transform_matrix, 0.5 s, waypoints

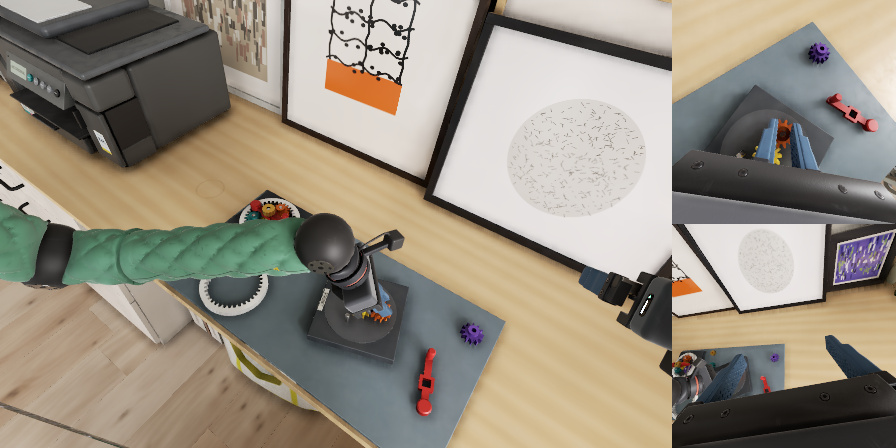R 663 -407 358, 70 25 -67, 28 -96 -6, 110. L 643 -128 68, 38 -34 -86, -67 -74 0, 19. Camera 294 -309 685, 52 44 -73, 68 -74 3
right matrix: 0.656 0.284 0.699 0.663 0.147 -0.957 0.251 -0.407 0.740 -0.062 -0.670 0.358; gripper: 0.110
left matrix: 0.636 -0.670 0.382 0.643 -0.575 -0.742 -0.344 -0.128 0.514 -0.001 -0.858 0.068; gripper: 0.019

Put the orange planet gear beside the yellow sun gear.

right matrix: 0.656 0.285 0.699 0.663 0.147 -0.957 0.251 -0.407 0.740 -0.062 -0.670 0.358
left matrix: 0.636 -0.670 0.382 0.642 -0.575 -0.742 -0.344 -0.128 0.514 -0.001 -0.858 0.061; gripper: 0.034
